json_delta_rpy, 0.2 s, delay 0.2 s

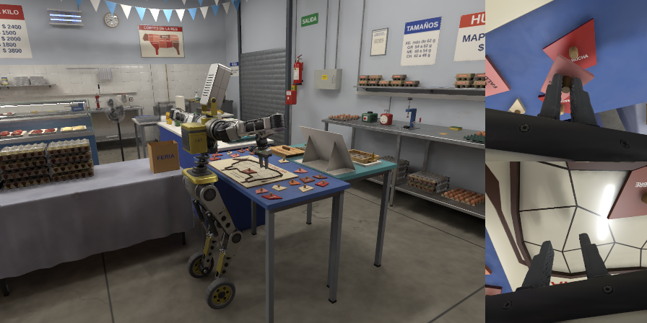R 322 -179 73, 9 3 -100, -21 98 1, 34. L 236 399 85, 8 11 -99, -82 57 0, 12. Base. Camera -660 -1717 629, 46 85 -27, 88 -48 -2

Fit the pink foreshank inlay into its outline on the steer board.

{"right": {"position": {"x": 16.9, "y": -43.3, "z": -0.2}, "rotation": {"roll": -0.3, "pitch": 1.0, "yaw": -5.1}}, "left": {"position": {"x": 16.8, "y": -34.3, "z": 0.0}, "rotation": {"roll": 0.1, "pitch": 0.1, "yaw": 5.8}, "grip": 0.00}}
